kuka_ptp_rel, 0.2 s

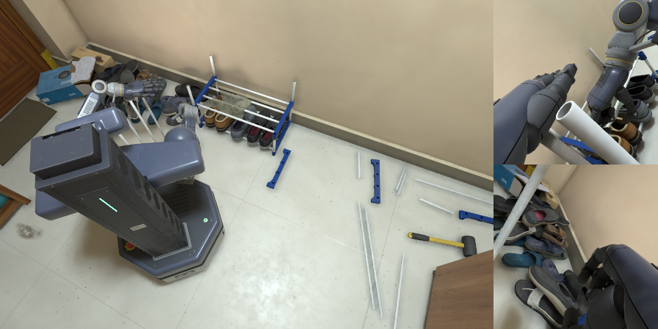R joints -31 19 50 106 20 -72 -38, 541 -200 350, 32 10 -94, 90 27 34, 19, tips 17 23 106, 17 71 107, 7 43 74, -10 41 66, -22 39 59. L joints 13 73 -64 59 113 -64 -61, 555 -95 481, 3 -44 -90, 4 90 -44, 29, tips 56 -104 75, 26 -141 100, 4 -153 102, -17 -145 97, -40 -123 85. Torso joints 19. Base. Camera -563 -303 1586, 47 -11 -88, -32 -95 -5

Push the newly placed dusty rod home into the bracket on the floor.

R: PTP_REL {A1 -0.05, A2 -0.17, A3 0.04, A4 -0.03, A5 0.13, A6 0.18, A7 -0.01}
R: GRIP(19.6)
L: PTP_REL {A1 0.02, A2 -0.10, A3 -0.02, A4 0.08, A5 -0.09, A6 0.07, A7 -0.01}
L: GRIP(29.1)
SET_torso({t1 0.9})
